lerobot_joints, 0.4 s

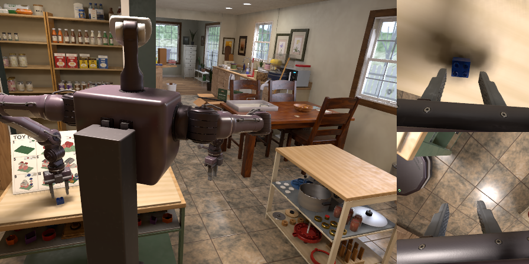R joints 80 39 -100 85 -73 -6 63, 507 -203 124, 0 0 -100, 96 -30 0, 44. L joints 82 107 -126 113 -48 -14 -42, 212 473 63, 0 0 -100, 73 -68 0, 50. Torso joints 887. Base. Camera -696 -380 789, 92 20 -33, 23 -97 5
{"right_j1.pos": 80.4, "right_j2.pos": 38.7, "right_j3.pos": -100.4, "right_j4.pos": 84.6, "right_j5.pos": -72.8, "right_j6.pos": -6.0, "right_j7.pos": 62.9, "right_grip.pos": 40, "left_j1.pos": 81.8, "left_j2.pos": 106.6, "left_j3.pos": -125.8, "left_j4.pos": 113.2, "left_j5.pos": -48.0, "left_j6.pos": -13.5, "left_j7.pos": -42.1, "left_grip.pos": 46, "t1.pos": 886.9, "forward.pos": 0.0, "left.pos": 0.0, "turn_left.pos": 0.0}

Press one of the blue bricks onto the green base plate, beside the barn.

{"right_j1.pos": 80.4, "right_j2.pos": 38.8, "right_j3.pos": -100.4, "right_j4.pos": 84.8, "right_j5.pos": -72.8, "right_j6.pos": -6.1, "right_j7.pos": 63.0, "right_grip.pos": 40, "left_j1.pos": 80.9, "left_j2.pos": 106.6, "left_j3.pos": -126.7, "left_j4.pos": 112.5, "left_j5.pos": -46.1, "left_j6.pos": -13.3, "left_j7.pos": -44.4, "left_grip.pos": 46, "t1.pos": 886.9, "forward.pos": 0.0, "left.pos": 0.0, "turn_left.pos": 0.0}
